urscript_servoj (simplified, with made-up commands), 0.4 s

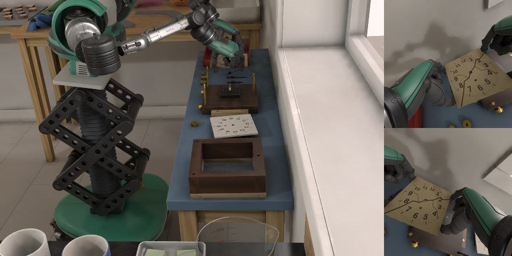R joints 97 69 -84 118 68 -62 61, 530 -194 969, 1 24 -97, 100 -2 0, 47, tips 11 4 123, 15 90 124, 7 44 74, -10 40 66, -21 39 59. L joints 113 24 -101 103 64 -65 94, 532 -58 966, 1 -24 -97, -100 -1 0, 47, tips 11 -4 123, 15 -89 124, 6 -44 74, -10 -41 66, -21 -38 59. Torso joints 217. Base. Camera 563 -1713 1552, -10 88 -47, 99 8 -7
right: servoj([1.6921, 1.1993, -1.4687, 2.0638, 1.1830, -1.0749, 1.0614])
right: rq_move(129)
right: set_thumb([0.011, 0.004, 0.123])
right: set_index([0.015, 0.090, 0.124])
right: set_middle([0.007, 0.044, 0.074])
right: set_ring([-0.010, 0.040, 0.066])
right: set_little([-0.021, 0.039, 0.059])
left: servoj([1.9686, 0.4171, -1.7702, 1.8046, 1.1094, -1.1332, 1.6338])
left: rq_move(130)
left: set_thumb([0.011, -0.004, 0.123])
left: set_index([0.015, -0.089, 0.124])
left: set_middle([0.006, -0.044, 0.074])
left: set_ring([-0.010, -0.041, 0.066])
left: set_little([-0.021, -0.038, 0.059])
set_torso([0.217])
set_base([0.000, 0.000, 0.0000])

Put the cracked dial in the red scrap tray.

right: servoj([1.6811, 0.9022, -1.4633, 2.0571, 1.0421, -1.2043, 1.3355])
right: rq_move(133)
right: set_thumb([0.012, 0.005, 0.123])
right: set_index([0.020, 0.088, 0.124])
right: set_middle([0.007, 0.044, 0.073])
right: set_ring([-0.010, 0.041, 0.065])
left: servoj([1.9841, 0.7588, -1.7983, 1.9993, 1.1201, -1.0556, 1.4659])
left: rq_move(132)
left: set_thumb([0.013, -0.005, 0.123])
left: set_index([0.019, -0.088, 0.125])
left: set_little([-0.020, -0.039, 0.059])
set_base([0.000, 0.000, 0.0001])
